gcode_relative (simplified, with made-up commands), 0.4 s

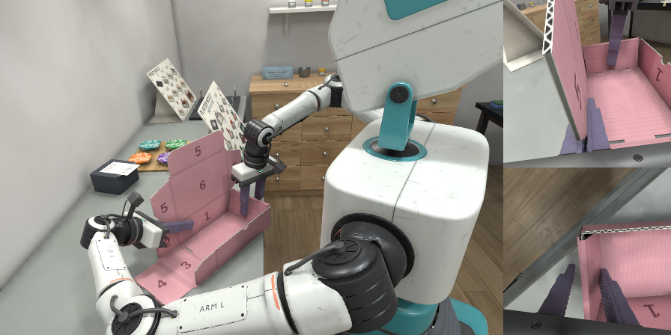R 461 -112 35, 16 -1 -99, 30 95 4, 40. L 557 60 52, -9 -88 -46, -99 10 0, 3. Base. Camera -23 554 625, 51 -72 -48, -83 -56 -4

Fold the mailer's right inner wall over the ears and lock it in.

T1 G91 G1 X6.0 Y4.9 Z10.7 A-1.8 B-0.8 C11.2 S0.0
T2 G91 G1 X0.0 Y0.0 Z0.0 A0.0 B0.0 C0.0 S0.2
